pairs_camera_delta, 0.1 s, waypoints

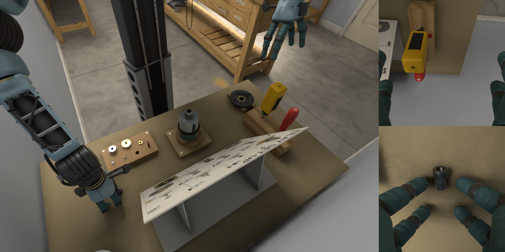R -245 217 588, -2 60 80, 51 69 -51, 28, tips 19 -22 131, 19 22 131, -19 21 131, -19 -21 131. L 294 -243 591, 15 78 61, 83 -43 35, 112, tips 19 66 131, 19 -66 131, -19 -66 131, -19 66 131. Base. Camera 1442, 2 -60 -80

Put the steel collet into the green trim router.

R: position x=+0 y=-2 z=-2 rotation rx=+0.3 ry=+0.3 rz=-0.2 grip=+1 thumb thumb_x=+0 thumb_y=+0 thumb_z=+0 index index_x=+0 index_y=+1 index_z=+0 middle middle_x=+0 middle_y=-1 middle_z=+0 ring ring_x=+0 ring_y=+1 ring_z=+0 | L: position x=+0 y=+0 z=+0 rotation rx=-0.3 ry=-0.3 rz=-0.2 index index_x=+0 index_y=+0 index_z=+0 | base forward=+0 left=+0 turn_left=+0.0
